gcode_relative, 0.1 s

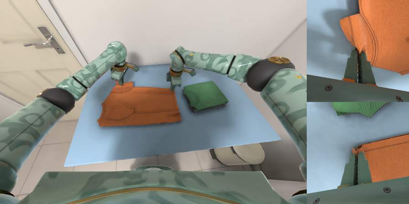R 579 -116 34, 3 -1 -100, -100 -7 -3, 3. L 604 194 59, 9 19 -98, -96 27 -4, 4. Base. Head 0 56. Camera 160 0 506, 56 0 -83, 0 -100 0

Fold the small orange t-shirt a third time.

T1 G91 G1 X-3.0 Y0.1 Z3.2 A0.0 B-0.4 C0.0 S2.5
T2 G91 G1 X-8.3 Y-1.8 Z8.5 A1.2 B-0.8 C2.4 S3.8
